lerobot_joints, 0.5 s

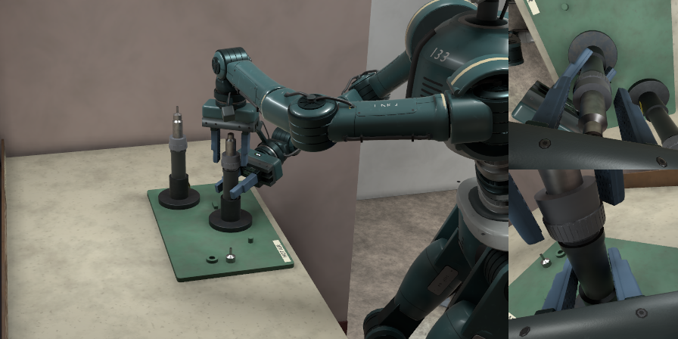R joints 31 42 -59 102 -128 9 -4, 517 -54 94, 62 74 -25, 76 -64 0, 34. L joints 82 -3 -80 61 -102 95 138, 512 -62 164, 0 0 -100, 97 -24 0, 50. Torso joints 414. Base. Camera 446 1577 895, 1 -91 -42, -100 -2 2
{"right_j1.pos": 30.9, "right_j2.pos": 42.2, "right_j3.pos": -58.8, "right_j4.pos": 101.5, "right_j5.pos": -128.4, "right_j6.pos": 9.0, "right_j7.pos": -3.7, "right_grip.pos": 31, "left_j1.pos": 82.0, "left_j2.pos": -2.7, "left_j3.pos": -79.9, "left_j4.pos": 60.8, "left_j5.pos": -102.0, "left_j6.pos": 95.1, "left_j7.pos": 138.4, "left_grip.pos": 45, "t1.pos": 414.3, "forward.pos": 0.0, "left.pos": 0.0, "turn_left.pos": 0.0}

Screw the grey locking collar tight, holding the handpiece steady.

{"right_j1.pos": 30.9, "right_j2.pos": 42.2, "right_j3.pos": -58.8, "right_j4.pos": 101.5, "right_j5.pos": -128.4, "right_j6.pos": 9.0, "right_j7.pos": -3.7, "right_grip.pos": 1, "left_j1.pos": 83.1, "left_j2.pos": -2.5, "left_j3.pos": -81.8, "left_j4.pos": 60.8, "left_j5.pos": -99.9, "left_j6.pos": 94.1, "left_j7.pos": 100.8, "left_grip.pos": 33, "t1.pos": 414.3, "forward.pos": 0.0, "left.pos": 0.0, "turn_left.pos": 0.0}
